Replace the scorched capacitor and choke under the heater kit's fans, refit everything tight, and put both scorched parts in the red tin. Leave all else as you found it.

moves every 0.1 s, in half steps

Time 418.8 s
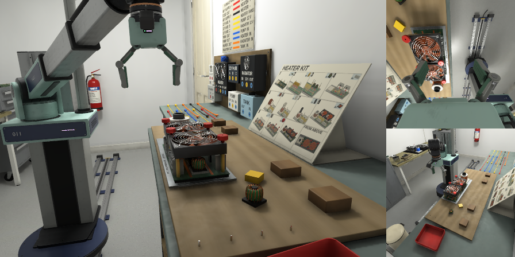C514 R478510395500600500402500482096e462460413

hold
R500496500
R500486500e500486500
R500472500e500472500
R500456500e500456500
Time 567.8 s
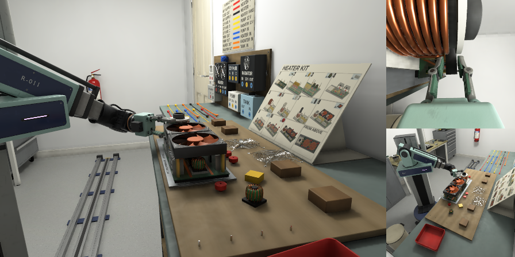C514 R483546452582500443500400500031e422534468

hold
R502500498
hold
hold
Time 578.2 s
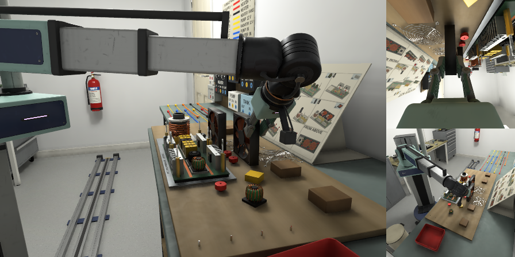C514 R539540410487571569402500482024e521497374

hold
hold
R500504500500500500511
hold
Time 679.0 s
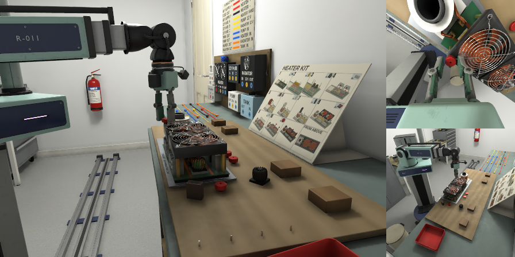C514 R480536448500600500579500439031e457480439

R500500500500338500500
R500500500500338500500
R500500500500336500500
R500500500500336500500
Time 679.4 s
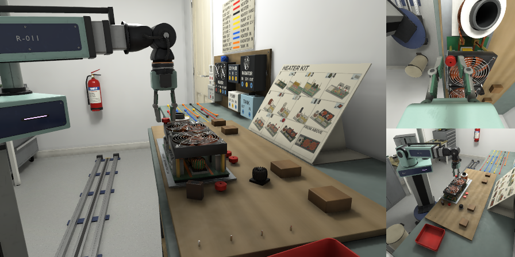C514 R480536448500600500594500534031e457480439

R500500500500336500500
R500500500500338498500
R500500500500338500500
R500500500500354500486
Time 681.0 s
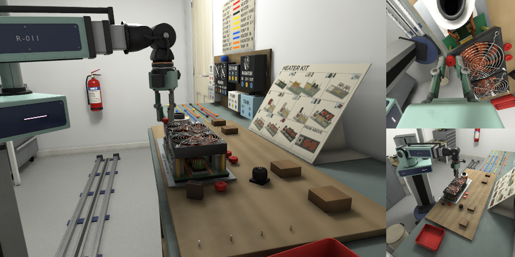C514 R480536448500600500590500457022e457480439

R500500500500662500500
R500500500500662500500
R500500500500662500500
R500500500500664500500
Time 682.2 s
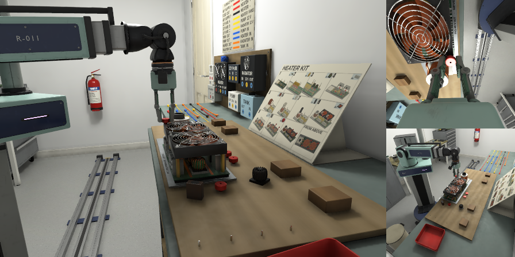C514 R480536448500600500400500499022e457480439

R500500500500664500500
R500500500500656500500
R500500500500614500500
hold
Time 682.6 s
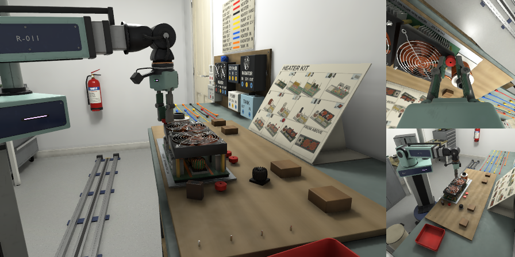C514 R480536448500600500427500569022e457480439

hold
hold
hold
R500500500500502500500
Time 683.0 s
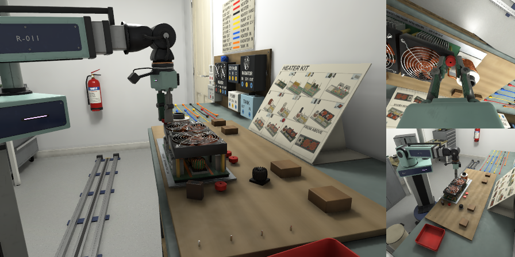C514 R480536448500600500441500581022e457480439

hold
hold
R500500500500450500510
R500500500500400500509
R500500500500360500500
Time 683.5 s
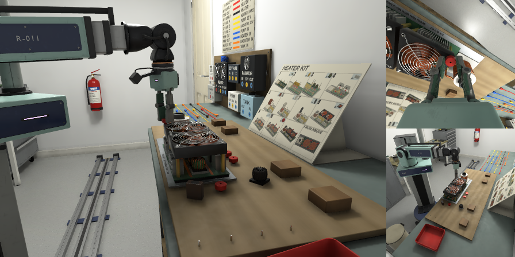C514 R480536448500600500426500567032e457480439

R500500500500346500500
R500500500500340500500
R500500500500338500500
R500500500500338500500
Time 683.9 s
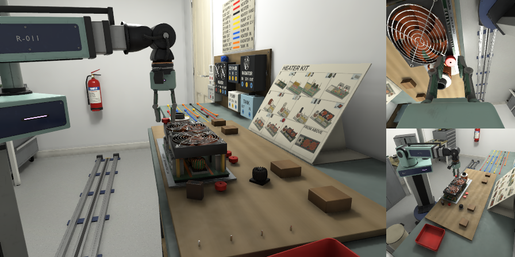C514 R480536448500600500401500488031e457480439

R500500500500336500500
R500500500500336500500
R500500500500336500500
R500500500500338500500
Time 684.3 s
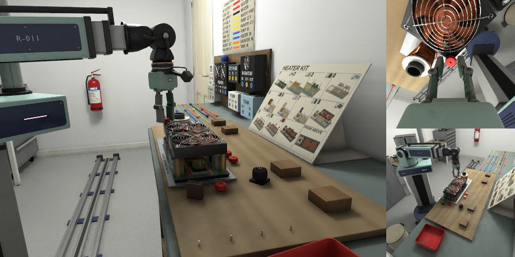C514 R480536448500600500448500415031e457480439

R500500500500338500500
R500500500500338500500
R500500500500336500500
R500500500500336500500
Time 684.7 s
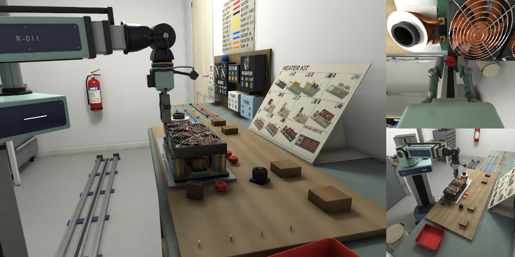C514 R480536448500600500534500406031e457480439

R500500500500336500500
R500500500500338500500
R500500500500338500500
R500500500500338500500
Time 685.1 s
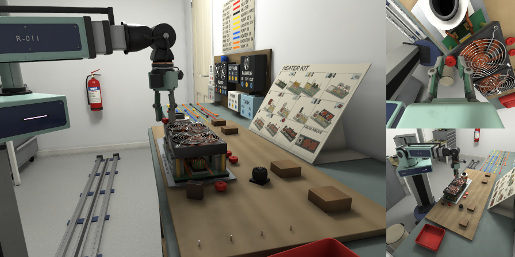C514 R480536448500600500591500457031e457480439

R500500500500336500500
R500500500500336500500
R500500500500354498482
R500500500500436498500
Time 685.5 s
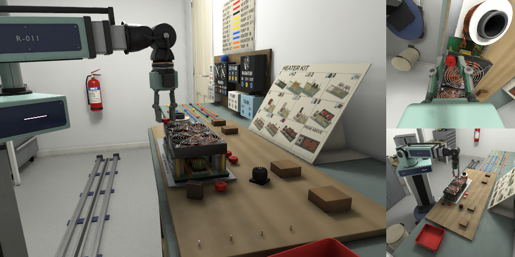C514 R480536448500600500585500553031e457480439

R500500500500532500500
R500500500500608500500
R500500500500644500500
R500500500500658500500
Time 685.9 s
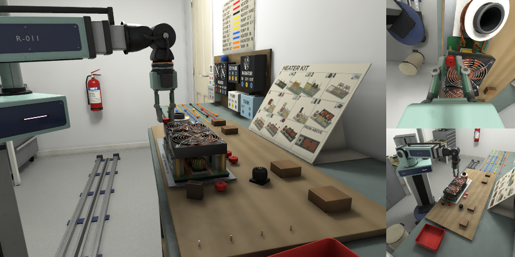C514 R480536448500600500598500522022e457480439

R500500500500662500500
R500500500500662500500
R500500500500662500500
R500500500500662500500
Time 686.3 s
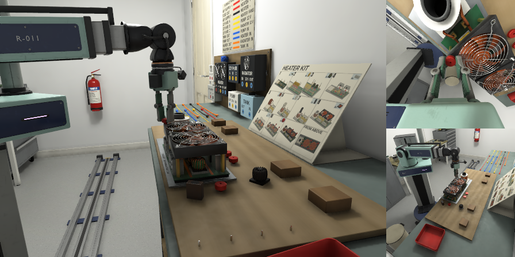C514 R480536448500600500579500438022e457480439

R500500500500664500500
R500500500500664500500
R500500500500664500500
R500500500500662500500
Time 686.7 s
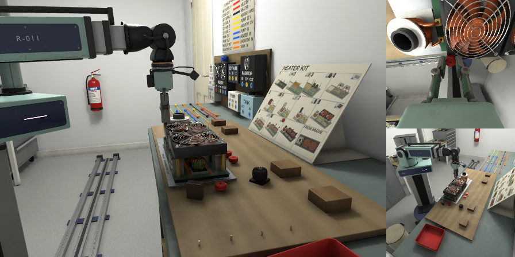C514 R480536448500600500500500400022e457480439

R500500500500662500500
R500500500500662500500
R500500500500664500500
R500500500500664500500
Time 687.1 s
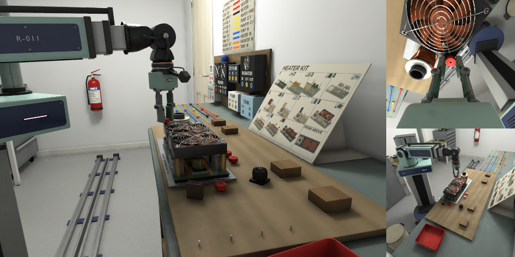C514 R480536448500600500430500428022e457480439

R500500500500664500500
R500500500500664500500
R500500500500656500500
R500500500500614500500
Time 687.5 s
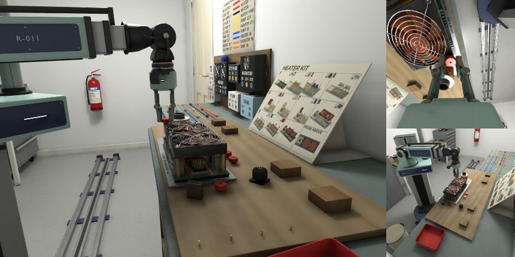C514 R480536448500600500402500520022e457480439

R500500500500568500500
hold
hold
hold
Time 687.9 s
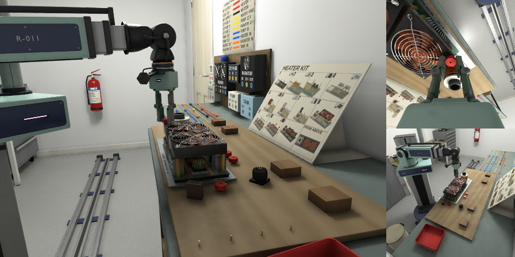C514 R480536448500600500411500546022e457480439

hold
R500500500500502500512
hold
hold
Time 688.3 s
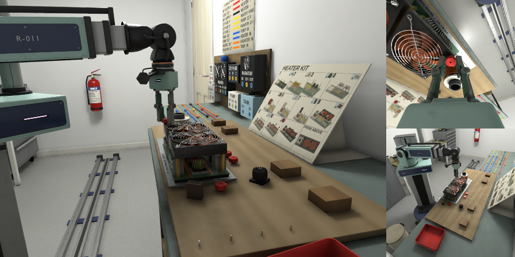C514 R480536448500600500412500547026e457480439

hold
hold
hold
R500498500
R500488500500498500500
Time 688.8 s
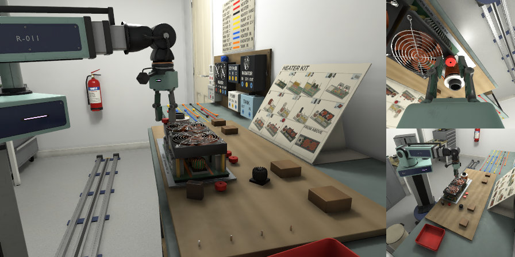C514 R480536448500600500412500547034e457480439

R500478500500490498500
R502472498500460496500
R502470498502426494500
R506472496500394492500
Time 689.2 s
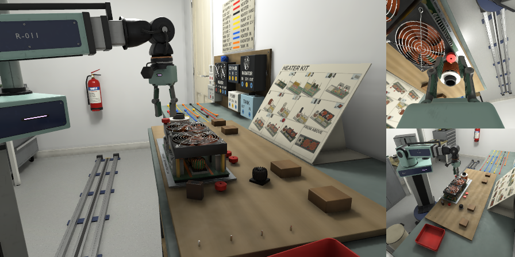C514 R480533448501600500405501531034e456477438

R510474496500376492500
R516476495498368490500
R522478493496366490500
R529482489494366490500
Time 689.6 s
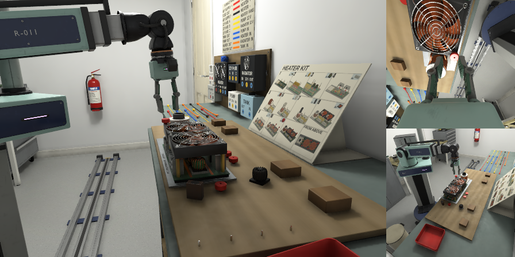C514 R483528447506600503411507455034e456474437

R535484488492366490500
R543488486490366492500
R551490484488368491500
R561496483488368491500
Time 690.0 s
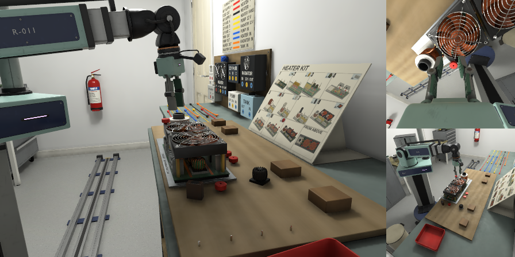C514 R490526445509600503465506407034e460472435

R569500481488370493503
R581506480486370495500
R591512478486370495500
R603520479486370497500
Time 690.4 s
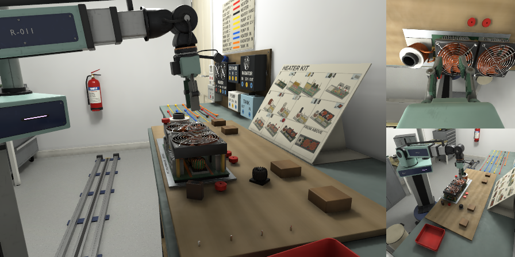C514 R503527442509600503535500406037e471472433

R611528477486372499500
R613536477486372501500
R613544477488370503500
R599552476490368504500
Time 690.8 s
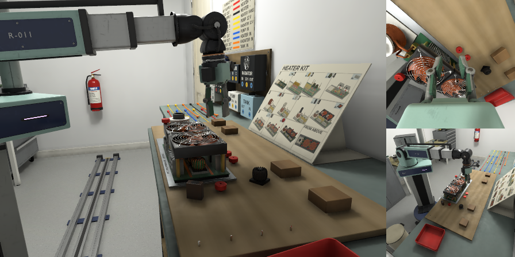C514 R518532439507600502583495444037e490476432

R585556478490368504500
R559556477492366504500
R535554478492366504500
R511552478494364504500
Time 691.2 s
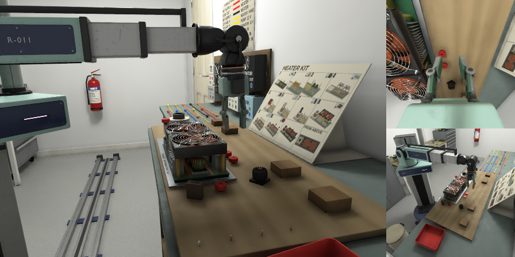C514 R530542435503600501597497524037e503484430

R491550480496364504500
R477544481496370504500
R469538483498380502500
R469530485498402502500
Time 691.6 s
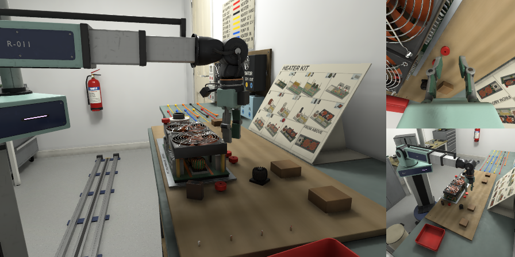C514 R527549432501600500559499581037e502490427

R474522489500426502500
R482514493500452502500
hold
R496504498500488500500
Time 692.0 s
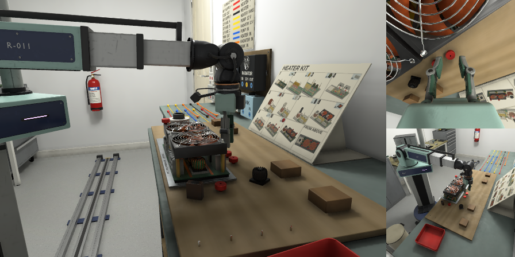C514 R524551431500600500535500594037e500493426

hold
R500500500
hold
hold
R500512500
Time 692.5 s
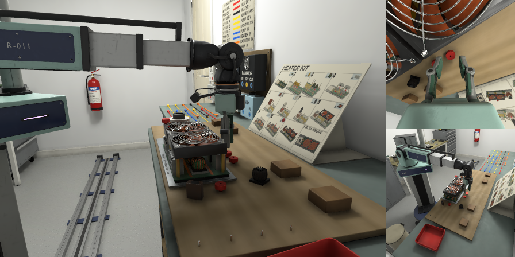C514 R524551431500600500534500594037e499493426

R500526500
R500538500
R500540500
R500530500
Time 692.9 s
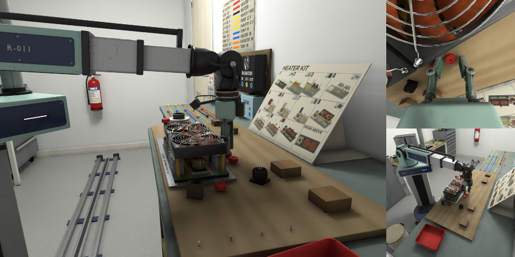C514 R524557431500600500534500594037e499497426

R500520500
R500508500
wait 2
R500500500500500500477
hold
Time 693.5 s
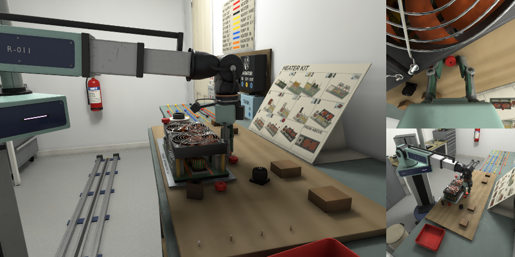C514 R524559431500600500534500594037e499499426

hold
hold
hold
hold
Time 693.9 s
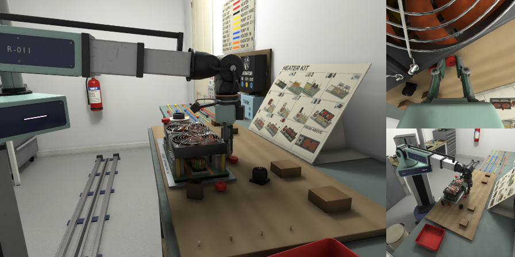C514 R524559431500600500534500594023e499499426

hold
hold
R500484500
R500462500500498498500
R502424498500494492500
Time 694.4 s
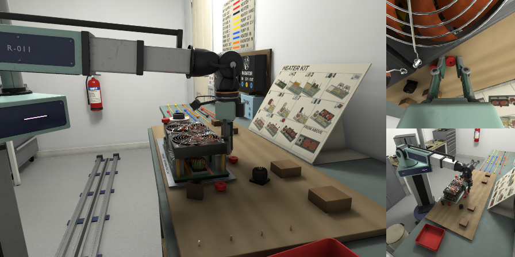C514 R524555431501600500534500594023e499497426

R498390496503488488500
R484368493503482486500
R464364492501476488500
R444384492498470494500
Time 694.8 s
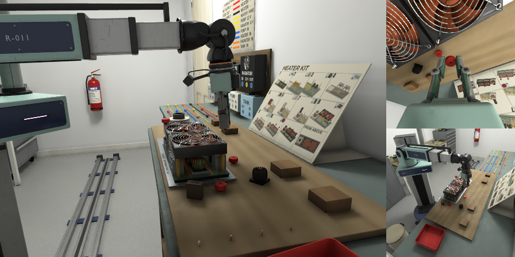C514 R521535430508600501524497597023e494481424

R434412491498466500500
R438456491498468508500
R450496490497472512500
R468526493497482512500
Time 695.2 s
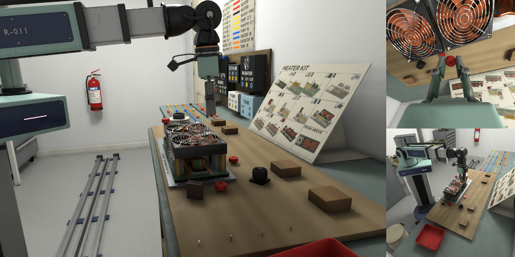C514 R513528428505600501509498600023e485473423

R482542493497490512500
R492536496
R498524498498498504500
hold
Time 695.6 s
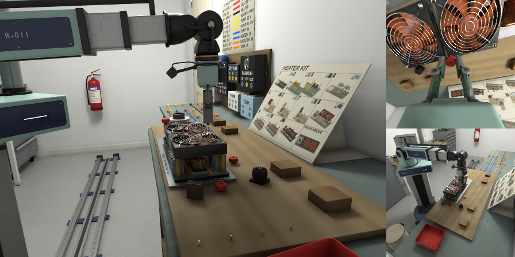C514 R510534427500600500504500600023e486477423

hold
hold
hold
R500508500
R500514500
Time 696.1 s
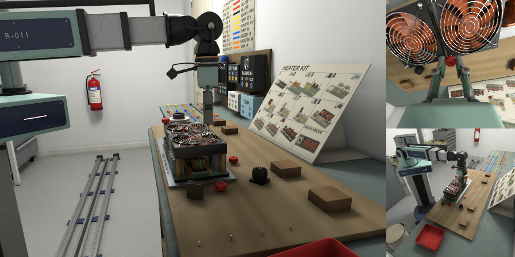C514 R510534427500600500504500600023e486478423

R500514500
R500510500
hold
hold
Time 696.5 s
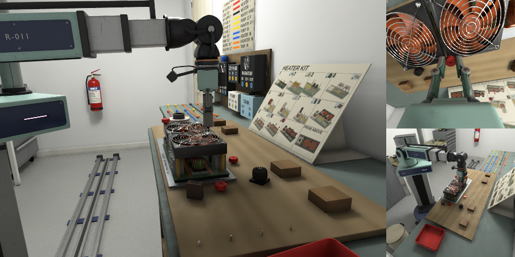C514 R510536427500600500504500600023e486480423

hold
R500500500500550500504
R500500500500600500500
R500500500500640500500
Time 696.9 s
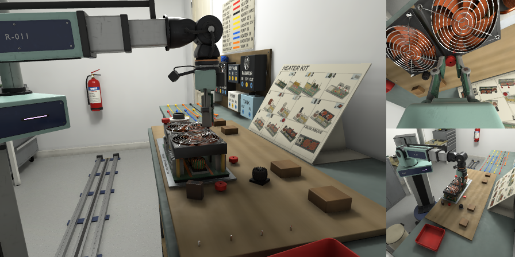C514 R510536427500600500534500594023e486480423

R500500500500654500500
R500500500500660500500
R500500500500662500500
R500500500500662500500
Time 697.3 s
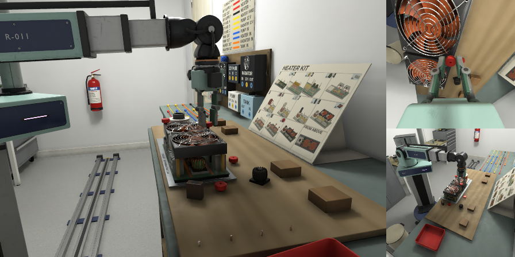C514 R510536427500600500589500545023e486480423

R500500500500662500500
R500500500500662500500
R500500500500664500500
R500500500500664500500
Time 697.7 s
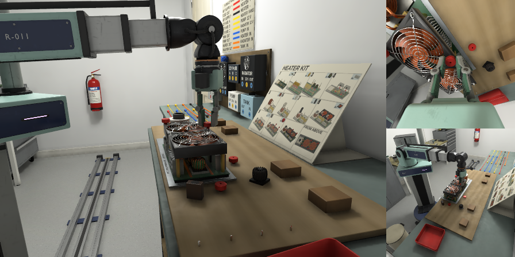C514 R510536427500600500586500448023e486480423

R500500500500664500500
R500500500500662500500
R500500500500662500500
R500500500498662500500
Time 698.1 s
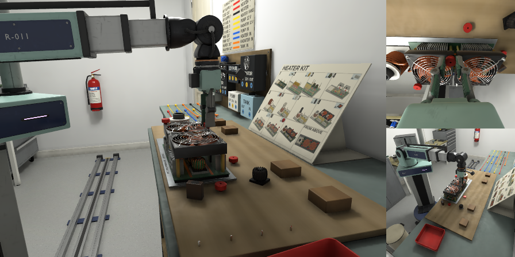C514 R510536427500600500524500403023e486480423

R500500500498664500500
R500500500498664500500
R498500500500664500500
R498500500500662500500
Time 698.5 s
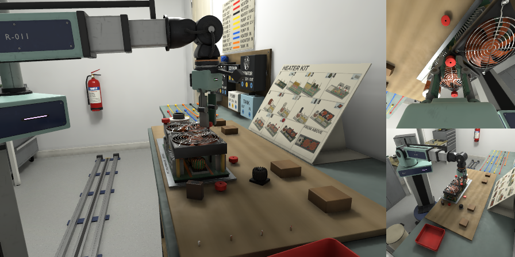C514 R510536427500600500431500428023e486480423

R500500500500662500500
R500500500500662500500
R500500500500664500500
R500500500500664500500
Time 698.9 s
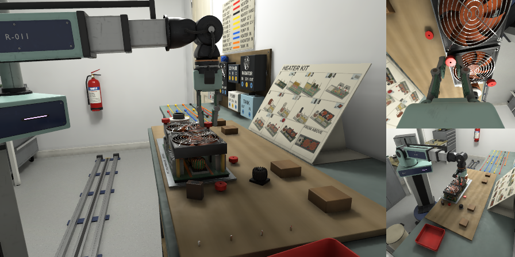C514 R510536428500600500400500509022e486480423

R500500500500664500500
R500500500500664500500
R500500500500654500500
R500500500500614500500
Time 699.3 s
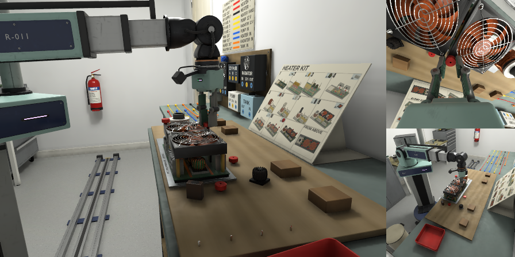C514 R510536428500600500443500582022e486480423

hold
hold
hold
hold
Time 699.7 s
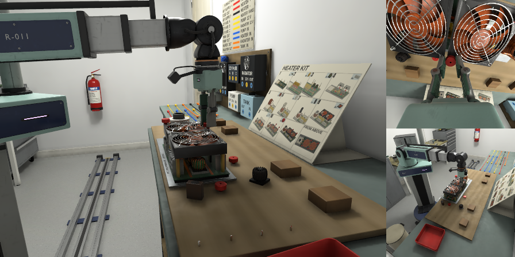C514 R510536428500600500459500591022e486480423

R500500500500502500500
hold
hold
R500500500500450500510
R498500500500400500508
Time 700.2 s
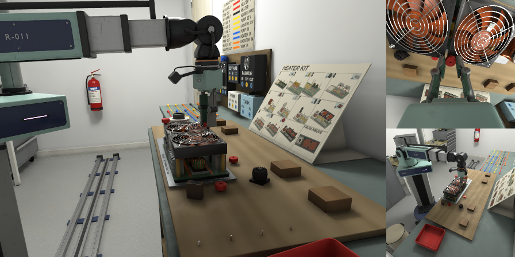C514 R510536428500600500449500586030e486480423

R498500500500360500500
R500500500500346500500
R500500500500340500500
R500500500500338500500
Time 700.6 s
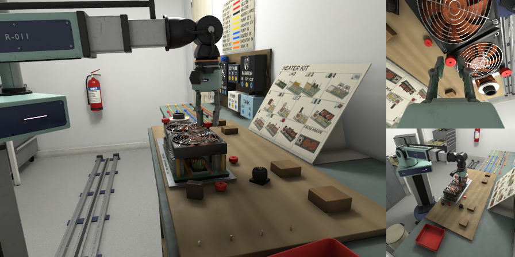C514 R510536428500600500402500520030e486480423

R500500500500338500500
R500500500500338500500
R500500500500336500500
R500500500500336500500
